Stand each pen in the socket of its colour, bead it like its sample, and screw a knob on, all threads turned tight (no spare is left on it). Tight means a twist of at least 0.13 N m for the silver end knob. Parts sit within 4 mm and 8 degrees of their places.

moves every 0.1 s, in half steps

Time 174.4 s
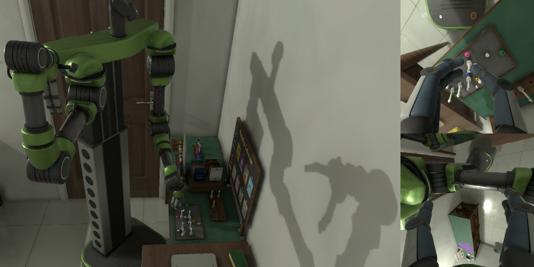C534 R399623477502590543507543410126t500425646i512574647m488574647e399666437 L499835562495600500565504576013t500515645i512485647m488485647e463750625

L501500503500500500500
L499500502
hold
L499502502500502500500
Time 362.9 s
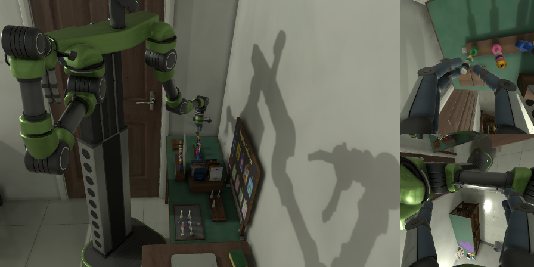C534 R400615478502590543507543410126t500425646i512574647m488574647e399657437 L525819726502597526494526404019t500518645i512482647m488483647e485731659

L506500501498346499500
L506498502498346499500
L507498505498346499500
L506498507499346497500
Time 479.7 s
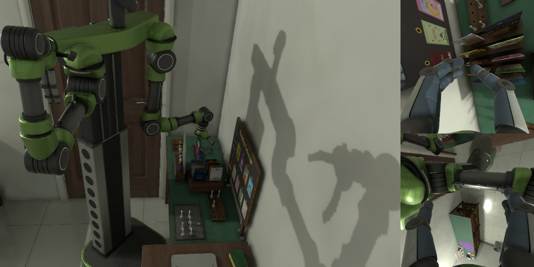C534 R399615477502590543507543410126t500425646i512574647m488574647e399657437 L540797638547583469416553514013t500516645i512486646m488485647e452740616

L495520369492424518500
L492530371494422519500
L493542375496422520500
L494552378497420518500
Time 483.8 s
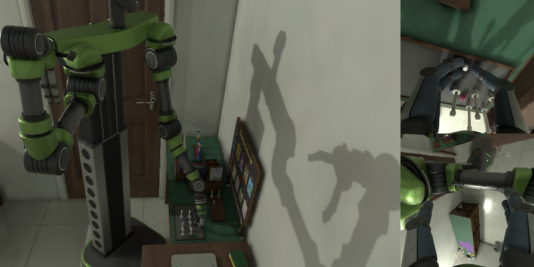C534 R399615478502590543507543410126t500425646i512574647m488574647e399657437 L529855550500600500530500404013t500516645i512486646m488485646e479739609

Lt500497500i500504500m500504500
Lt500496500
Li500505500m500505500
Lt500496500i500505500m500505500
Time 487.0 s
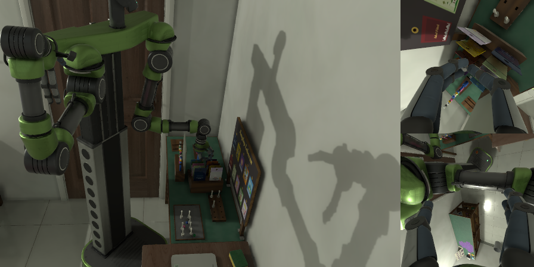C534 R399615477502590543507543410126t500425646i512574647m488574647e399657437 L539800632545586523424550458001t500509645i512494646m488488647e440738622

L500518676520576530500
L490528681516570539500
L485532683511566546500
L478534684501564553500
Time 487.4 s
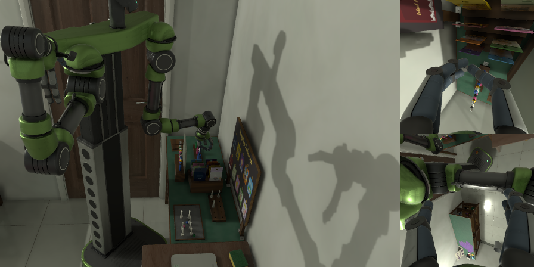C534 R399615477502590543507543410126t500425646i512574647m488574647e399657437 L538803659535593514407536495001t500509645i512494646m488488647e453740618

L475532681495560557500
L471530675490558559500i500501500m500505499
L472528662487552555500
L478530632488538543500
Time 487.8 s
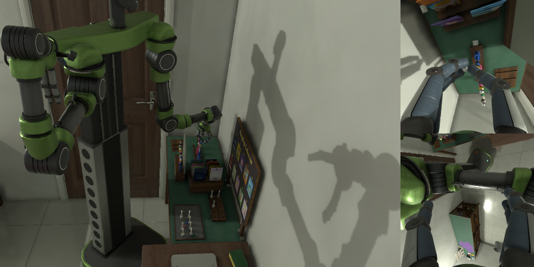C534 R399615478502590543507543410126t500425646i512574647m488574647e399657437 L533808685509600502403508523001t500509645i512493646m488488647e473740629

L485532596493524527500
L491526557
L494516528499506506500
hold
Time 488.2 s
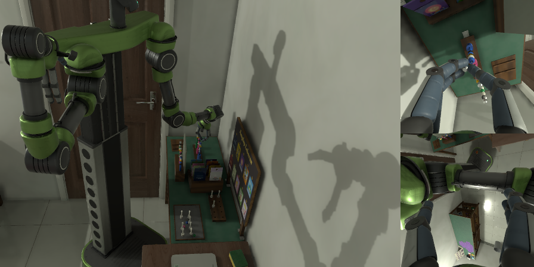C534 R400614478502590543507543410126t500425646i512574647m488574647e399657437 L531812694500600500405500530001t500509645i512494646m488488647e482738637

hold
hold
hold
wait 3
L499502502
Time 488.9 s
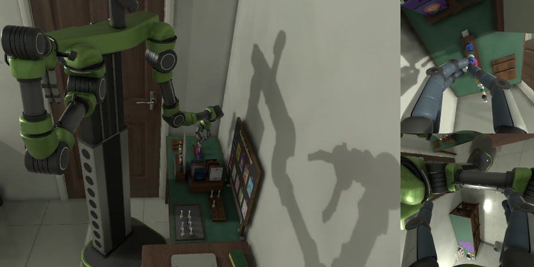C534 R399615478502590543507543410126t500425646i512574647m488574647e399657437 L531812695500600500405500530001t500509645i512494646m488488647e483738637

hold
hold
hold
L486504503500500496500
L473510502501500494500
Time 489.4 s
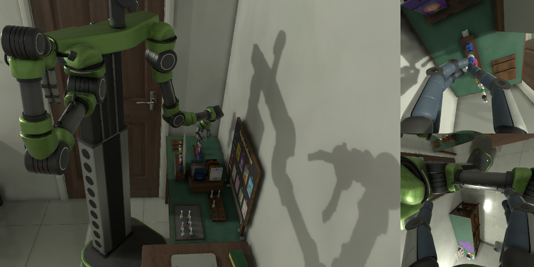C534 R399615478502590543507543410126t500425646i512574647m488574647e399657437 L531813695500600500405500530001t500509645i512494646m488488647e483738637

L471514501
L482514501500500496500
L493512501
L497512501
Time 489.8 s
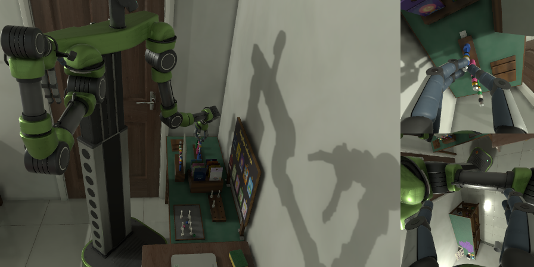C534 R399615478502590543507543410126t500425646i512574647m488574647e399657437 L528815695503600500405503530001t500509645i512494646m488488647e479739635

L499510502
L499510502
L499508502
L499506502
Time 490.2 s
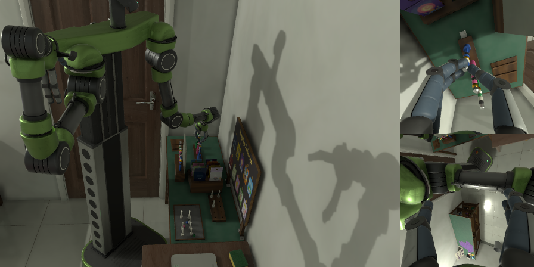C534 R400615478502590543507543410126t500425646i512574647m488574647e399657437 L528816695503600500405503530001t500509645i512494646m488488647e480739635

hold
L499504502500502500500
L499504502500508500500
L499502502500518500500
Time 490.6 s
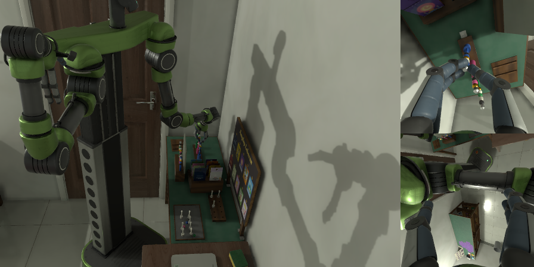C534 R399615478502590543507543410126t500425646i512574647m488574647e399657437 L528817695503600500405503531001t500509645i512494646m488488647e480739636

L498502504500536500500
L498502504500552500500
L498502504500564500500
L498502504500570500500
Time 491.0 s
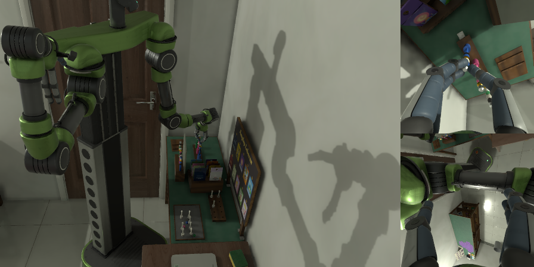C534 R399615478502590543507543410126t500425646i512574647m488574647e399657437 L528817695503600499415503552001t500509645i512494646m488488647e477739633

L499502506500572500500
L499502506500572500500
L500502504502572501500
L500502504502572501500
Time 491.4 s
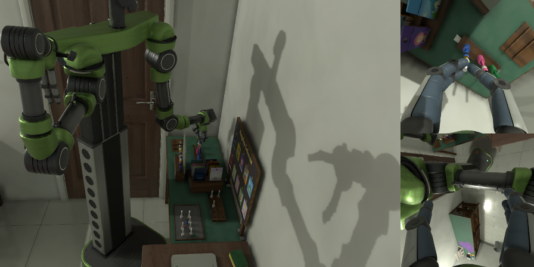C534 R399615477502590543507543410126t500425646i512574647m488574647e399657437 L528817695503600498441503580001t500509645i512494646m488489647e473740630

L500502504502570501500
L500502504500570500500
L502502505500570500500
L502502505500570500500
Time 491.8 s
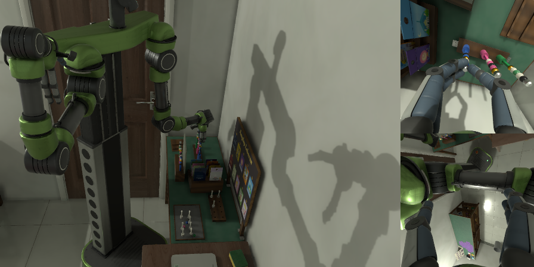C534 R399615477502590543507543410126t500425646i512574647m488574647e399657437 L529817696501600497475503597001t500509645i512494646m488489647e469741626

L502502505500558500500
L500502504501544498500
L501502503501528498500
L499502502
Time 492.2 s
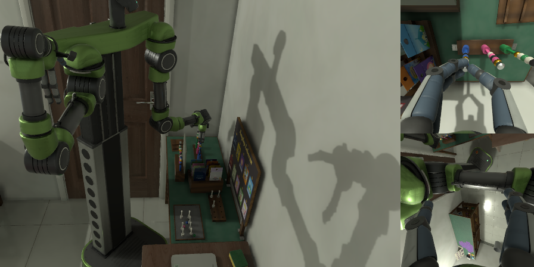C534 R399615477502590543507543410126t500425646i512574647m488574647e399657437 L529817696501600497502503600001t500509645i512494646m488489647e466741624

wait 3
Lt500499500m500503499
Li500501500m500501500
Lt500501500i500499500m500499500
Lt500502500i500497500m500498500
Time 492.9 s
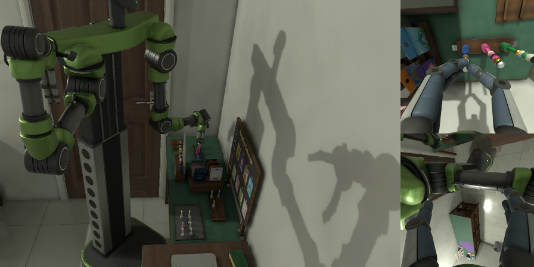C534 R399615477502590543507543410126t500425646i512574647m488574647e399657437 L529817696501600497505503600002t500510645i512493646m488488647e466741624

Lt500503500i500496500m500496500
Lt500504500i500495500m500495500
Lt500505500i500490500m500495499
Lt500504500
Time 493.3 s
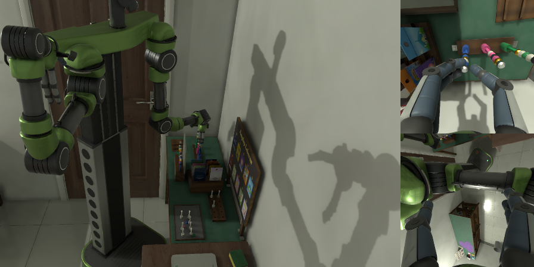C534 R399615478502590543507543410126t500425646i512574647m488574647e399657437 L529817696501600497505503600010t500514645i512489646m488484647e466741624

Lt500503500i500495500m500500499
Lm500501500
L499500502497496501500
L499502502487482499500i500501500
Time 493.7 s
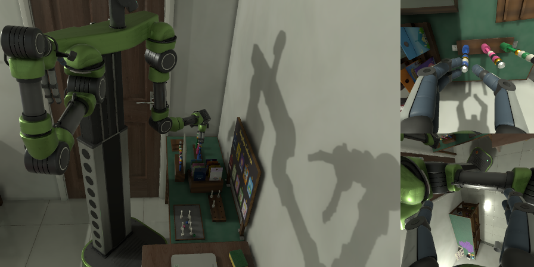C534 R399615477502590543507543410126t500425646i512574647m488574647e399657437 L529817696501600497504503600017t500517645i512483646m488483646e466741624

L497504503476460496500
L495506502466422494500
L493508501464388493500
L492506499473364493500
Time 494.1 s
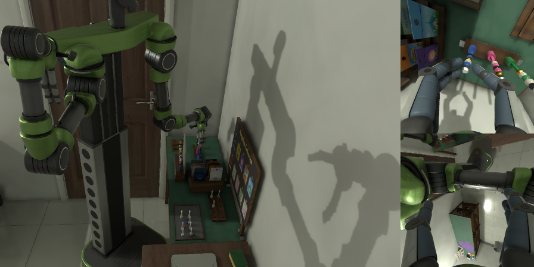C534 R399615478502590543507543410126t500425646i512574647m488574647e399657437 L529818695509598482463520591017t500517645i512484646m488483646e470740629

L492502499485352496500
L491500496494348499500
L493498495497346501500
L494500493499346502500
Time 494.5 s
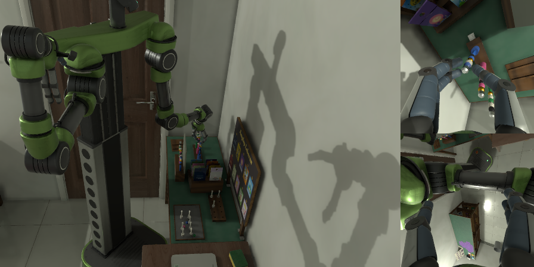C534 R399615478502590543507543410126t500425646i512574647m488574647e399657437 L528818694523597491409525534017t500517645i512484646m488483646e473740632

L497500492499348502500
L499500493499348502500
L501500494499348502500
L501500494499348502500
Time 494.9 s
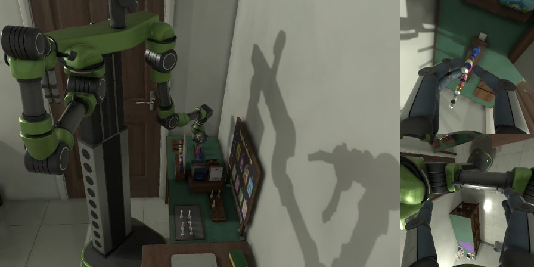C534 R399615478502590543507543410126t500425646i512574647m488574647e399657437 L528818693522597511414525456017t500517645i512484646m488483646e474740633

L502500494497346501500
L504500495498346499500
L506500496498346499500
L505500498498346499500
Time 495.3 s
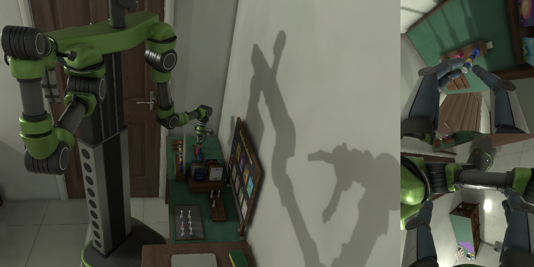C534 R399615478502590543507543410126t500425646i512574647m488574647e399657437 L529818693507597524474525407017t500517645i512484646m488483646e474740634

L505500498498346499500
L506500501498346499500
L507500503498346499500
L507500505498348499500
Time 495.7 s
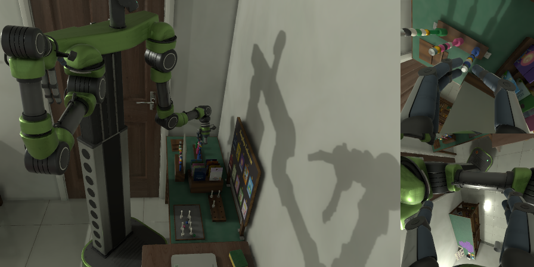C534 R399615478502590543507543410126t500425646i512574647m488574647e399657437 L530818693487597521552525418017t500517645i512484646m488483646e473740633

L506500507498348499500
L505500509499348497500
L502500510501346498500
L502500510501346498500
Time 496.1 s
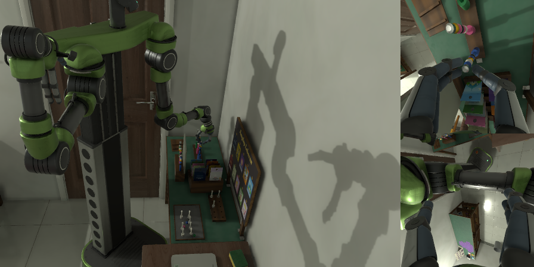C534 R399615478502590543507543410126t500425646i512574647m488574647e399657437 L530818694475597504595525483017t500517645i512484646m488483646e472740632

L501500509501352498500
L501500509501374498500
L501500507501404498500
L500500504501442498500
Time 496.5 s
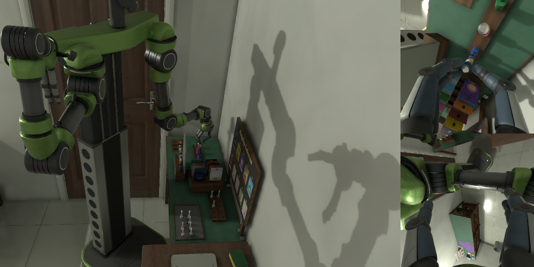C534 R399615478502590543507543410126t500425646i512574647m488574647e399657437 L530818695478597489585525546017t500517645i512484646m488483646e472740631

hold
L499500502
hold
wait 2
Lt500495500i500504500m500504500
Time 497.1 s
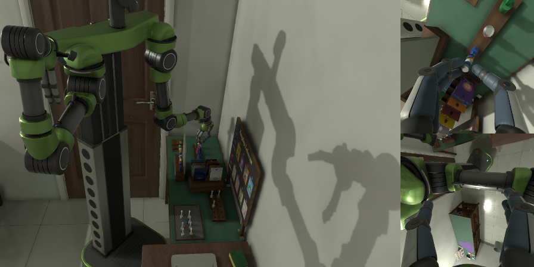C534 R399615478502590543507543410126t500425646i512574647m488574647e399657437 L530818695479597487582524552017t500517645i512484646m488483646e472740631

hold
Li500504500m500504500
Lt500495500i500504500m500504500
Lt500495500i500504500m500504500
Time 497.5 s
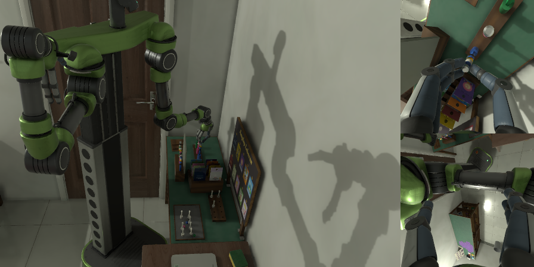C534 R399615478502590543507543410126t500425646i512574647m488574647e399657437 L531818695479597487582524552007t500512645i512488646m488487646e472740631

Lt500495500i500504500m500504500
Lt500501500i500499500m500505500
Lt500498499i500501499m500501499
Lt500495498i500504499m500502499
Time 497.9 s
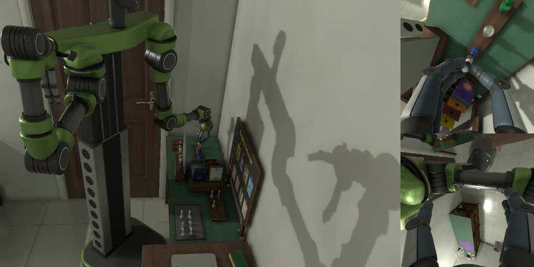C534 R399615478502590543507543410126t500425646i512574647m488574647e399657437 L531818695479597487582524552004t500511646i512489647m488490647e472740631

Lt500491496i500506498m500503498
L499500502500508500500t500493497
L500500500500526500500m500504498
L499500497500560500500t500495498m500505498
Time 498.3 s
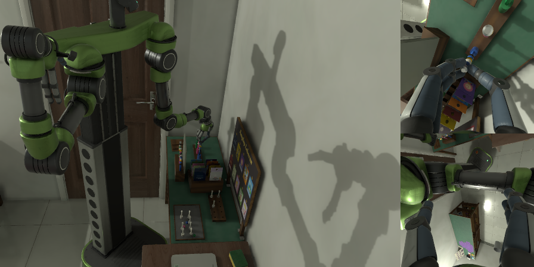C534 R399615478502590543507543410126t500425646i512574647m488574647e399657437 L531818695479597488584524549001t500508645i512489647m488490646e472740631

L500500496500598500500
L501500494500626500500i500506498
L501500492498644499500t500494498i500505498
L499500493498650499500t500493497i500506498
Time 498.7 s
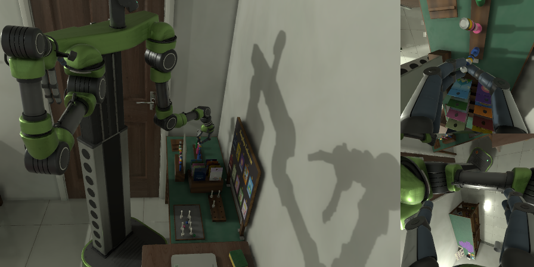C534 R399615478502590543507543410126t500425646i512574647m488574647e399657437 L530818694475597502597525494001t500508645i512490646m488490646e472740631

L497498492498654499500t500492497m500506498
L496498494499654497500
L493500495498654499500
L493500497498654499500
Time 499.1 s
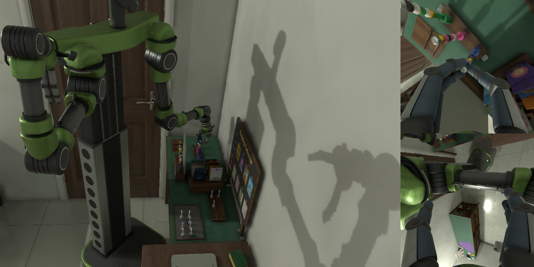C534 R399615478502590543507543410126t500425646i512574647m488574647e399657437 L530818693485597520561525425000t500508645i512490646m488490646e473740632

L492500499498654499500
L491500501497654501500
L491498501497654501500
L490498502497654501500
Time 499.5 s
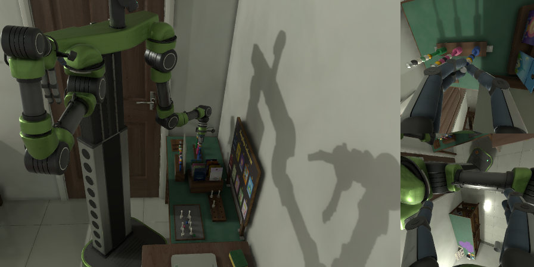C534 R399615478502590543507543410126t500425646i512574647m488574647e399657437 L529818693504597525485525404000t500507645i512491646m488490646e474740633

L491500505497652501500
L492500508499652502500
L492500508499654502500
L494500508499654502500
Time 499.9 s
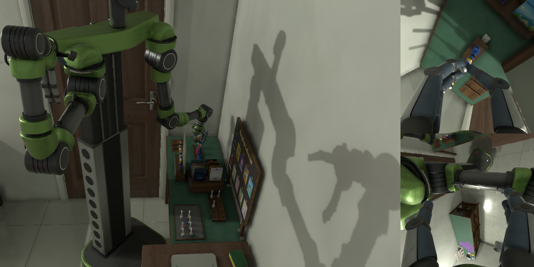C534 R399615478502590543507543410126t500425646i512574647m488574647e399657437 L528818694521597513419525447000t500507645i512491646m488490646e474740634

L496500509499654502500
L498500510499654502500
L498500510501654503500
L501500509502654501500
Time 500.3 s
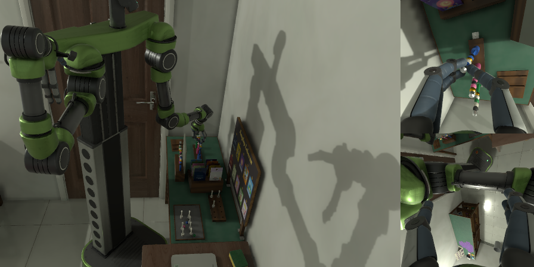C534 R399615478502590543507543410126t500425646i512574647m488574647e399657437 L528818695524597493406525524000t500507645i512491646m488490646e474740633

L503500508502654501500
L505498509502654501500
L506498507502654501500
L506500507502654501500
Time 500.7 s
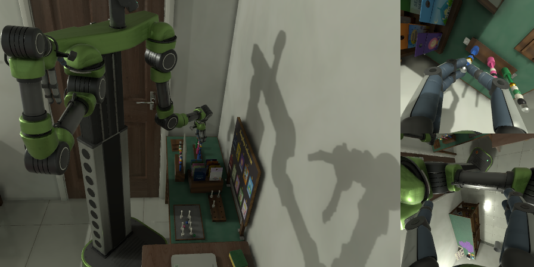C534 R399615478502590543507543410126t500425646i512574647m488574647e399657437 L529818695511597478455525586000t500507645i512491646m488490646e473740632

L507500505500654500500
L507500505502638501500
L506500502503612499500
L503500503503576499500
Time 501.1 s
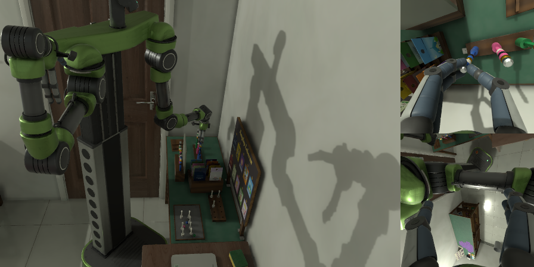C534 R399615478502590543507543410126t500425646i512574647m488574647e399657437 L530818695492597477527525593000t500507645i512491646m488490646e472740631

L501500503501544498500t500496498i500503498m500504498
hold
hold
hold
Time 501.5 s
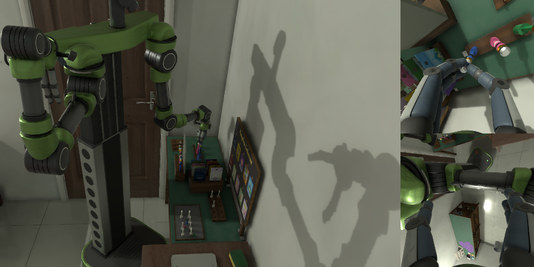C534 R399615478502590543507543410126t500425646i512574647m488574647e399657437 L530818695489597479545524586000t500507645i512491646m488490646e472740631

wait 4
L497498501
hold
hold
hold
L497498501500480500500t500497499i500503499m500503499
L497498503500458500500t500499500i500501500m500501500
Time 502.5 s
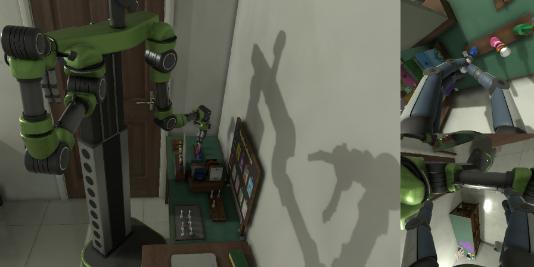C534 R399615478502590543507543410126t500425646i512574647m488574647e399657437 L530818695489597479543524587000t500508645i512491646m488490646e471740630

L493498501500420500500t500501500i500499500m500499500
L490498502498386499500t500502500i500498500m500498500
L488498502500362500500t500503500i500496500m500497500
L490498502500352500500t500504500i500495500m500496500
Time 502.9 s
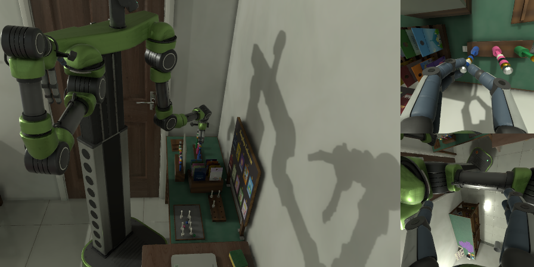C534 R399615478502590543507543410126t500425646i512574647m488574647e399657437 L529818695502597475495525597005t500510645i512489646m488487647e472740631

L491500501502348501500t500507500i500493500m500495499
L492500499502346501500
L493500497499346502500i500498500m500499500
L493500495499346502500i500500501
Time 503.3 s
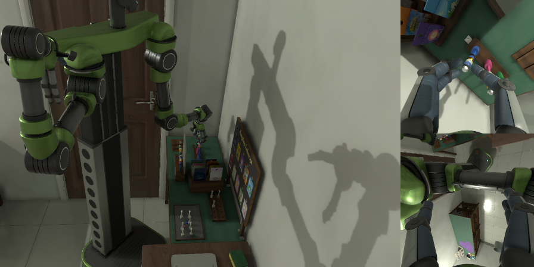C534 R399615478502590543507543410126t500425646i512574647m488574647e399657437 L528818694519597485425525561016t500516645i512483646m488483646e473740632

L493500495499346502500t500501501
L496500494499346502500
L499500493499346502500
L501500494500346500500
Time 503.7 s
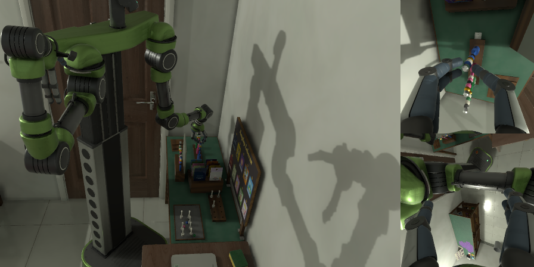C534 R399615478502590543507543410126t500425646i512574647m488574647e399657437 L528818694525597504404525485017t500517646i512483647m488483646e474740633

L501500494500348500500
L502500494498348499500
L504500495497346501500
L506500496497346501500
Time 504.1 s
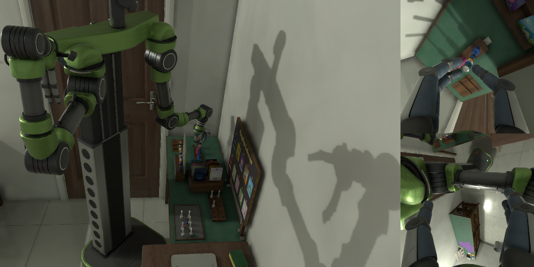C534 R399615478502590543507543410126t500425646i512574647m488574647e399657437 L529818693514597521446525420017t500517646i512483647m488483646e474740633

L507500499497346501500
L506500501498346499500
L506500501498346499500
L507500503499346497500
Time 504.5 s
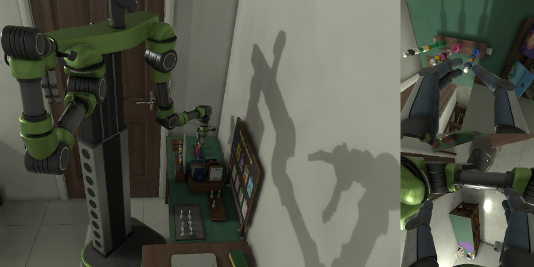C534 R399615478502590543507543410126t500425646i512574647m488574647e399657437 L530818693494597524524525406017t500517646i512483647m488483646e474740633

L507500505499346497500
L506500507499346497500
L503500508498346499500
L503500508499346497500
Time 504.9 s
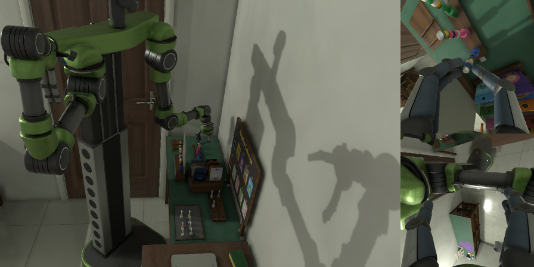C534 R399615478502590543507543410126t500425646i512574647m488574647e399657437 L530818694478597512586525455017t500517646i512483647m488483646e472740632

L502500510501346498500
L501500509501352498500
L501498509501374498500
L499498506501404498500
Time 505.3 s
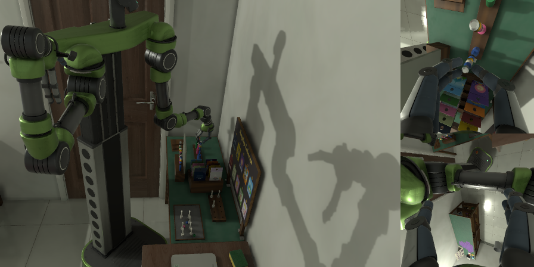C534 R399615478502590543507543410126t500425646i512574647m488574647e399657437 L530818694476597492592525530017t500517646i512483647m488483646e472740631

L500500504501442498500
hold
hold
L499500502
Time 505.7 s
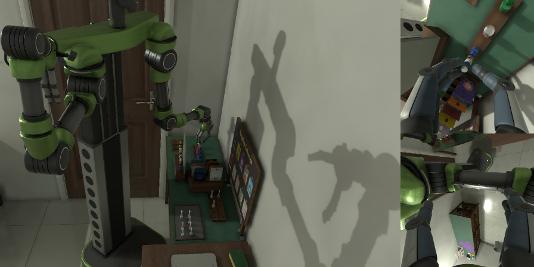C534 R399615478502590543507543410126t500425646i512574647m488574647e399657437 L530818695480597487582524552017t500517646i512483647m488483646e471740630

hold
hold
Lt500494500i500506500m500504501
Lm500504501
Lt500494500i500506500m500505500
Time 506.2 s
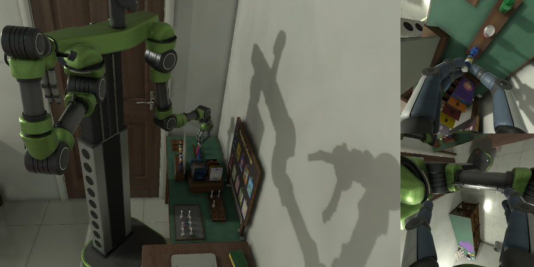C534 R399615478502590543507543410126t500425646i512574647m488574647e399657437 L530818695479597487582524552008t500512646i512488647m488486647e471740630

Lt500494499i500506499m500507499
Lt500494499i500506499m500507499
Lt500499500i500506500m500501500
Lt500497499i500502499m500502499
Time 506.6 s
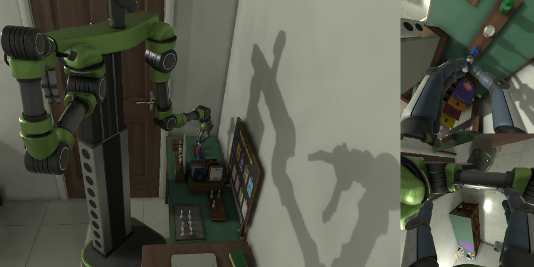C534 R399615478502590543507543410126t500425646i512574647m488574647e399657437 L530818695479597487582524552003t500511646i512492648m488489647e471740630

Lt500494497i500504498m500505498
Lt500491496i500505497m500507497
Lt500493497i500504498m500506498
L499500502500508500500
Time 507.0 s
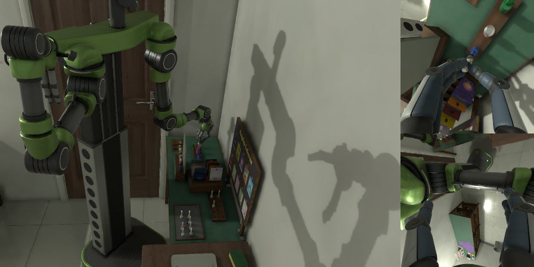C534 R399615478502590543507543410126t500425646i512574647m488574647e399657437 L530818695479597487582524552001t500509645i512492647m488490647e471740630

L500500500500526500500i500504498
L499500497500558500500
L500500496500596500500t500493497
L501500494500628500500
